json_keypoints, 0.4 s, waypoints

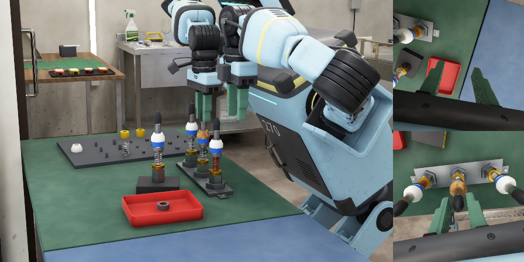R 349 -2 183, 0 0 -100, 12 -99 0, 27. L 354 227 242, 0 1 -100, 1 100 1, 46. Base. Camera 882 1385 531, -34 -91 -25, -94 35 1
{"right": {"points": [349.1, -2.5, 303.4, 346.1, 21.1, 183.5, 351.6, -25.2, 183.3]}, "left": {"points": [354.1, 226.7, 362.0, 354.7, 260.3, 242.3, 354.2, 194.7, 241.8]}, "base": [0.0, 0.0, 0.000]}

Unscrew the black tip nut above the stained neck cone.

{"right": {"points": [349.0, -2.1, 302.8, 341.2, 5.0, 182.8, 356.0, -8.9, 182.7]}, "left": {"points": [353.9, 226.5, 361.9, 354.5, 260.1, 242.1, 354.0, 194.5, 241.6]}, "base": [0.0, -0.1, 0.000]}
